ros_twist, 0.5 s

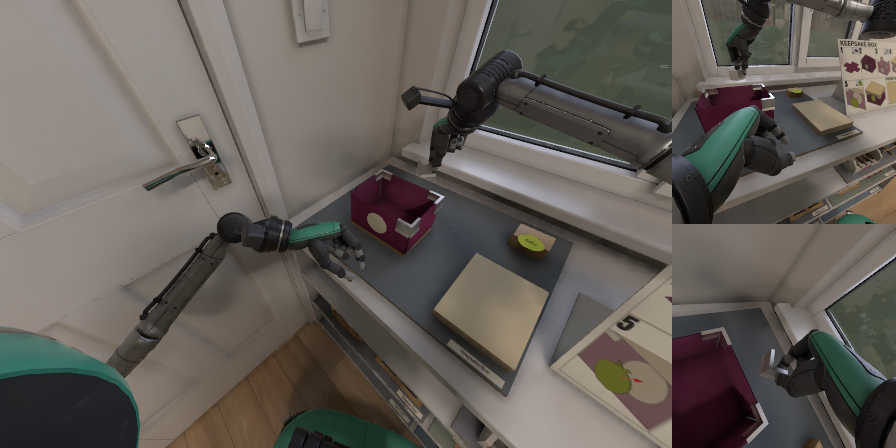R 692 -47 157, -2 1 -100, 100 9 -2, 0, tips 14 38 124, 18 54 125, 6 44 64, -10 41 57, -22 41 51. L 404 81 92, -22 -67 -71, -80 54 -26, 5, tips 15 -32 125, 15 -61 125, 6 -44 74, -10 -40 66, -22 -39 60. Base. Camera 178 25 457, 65 24 -72, 28 -96 -6

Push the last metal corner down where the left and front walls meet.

right_twist: {linear: {x: -0.116, y: 0.188, z: 0.007}, angular: {x: -0.02, y: 0.01, z: -0.67}}
right_gripper: {position: 0.000}
right_thumb: {thumb_x: 0.005, thumb_y: 0.001, thumb_z: -0.001}
right_index: {index_x: 0.000, index_y: 0.000, index_z: 0.000}
right_middle: {middle_x: 0.000, middle_y: 0.000, middle_z: 0.000}
right_ring: {ring_x: 0.001, ring_y: 0.003, ring_z: -0.002}
right_little: {little_x: 0.000, little_y: 0.000, little_z: 0.000}
left_twist: {linear: {x: 0.000, y: 0.000, z: 0.000}, angular: {x: 0.00, y: 0.00, z: 0.00}}
left_gripper: {position: 0.005}
left_thumb: {thumb_x: 0.000, thumb_y: 0.000, thumb_z: 0.000}
left_index: {index_x: 0.000, index_y: 0.000, index_z: 0.000}
left_middle: {middle_x: 0.000, middle_y: 0.000, middle_z: 0.000}
left_ring: {ring_x: 0.000, ring_y: 0.000, ring_z: 0.000}
left_little: {little_x: 0.000, little_y: 0.000, little_z: 0.000}
cmd_vel: {linear: {x: 0.000, y: 0.000}, angular: {z: 0.000}}
